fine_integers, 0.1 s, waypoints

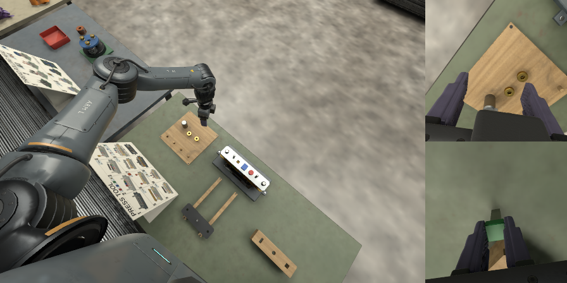R 127 -427 63, 0 0 -100, -63 78 0, 23. L 550 301 162, 0 0 -100, -94 -34 0, 72. Base. Camera 206 31 938, 30 20 -93, 56 -83 0
12717,-42736,6290,10497,-29582,20,2331,54995,30095,16194,25748,-17985,12,7243,0,0,0

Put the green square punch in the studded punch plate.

12749,-42711,6348,10616,-29560,-4,32,54992,30067,16188,25746,-18044,41,7320,19,-33,-1
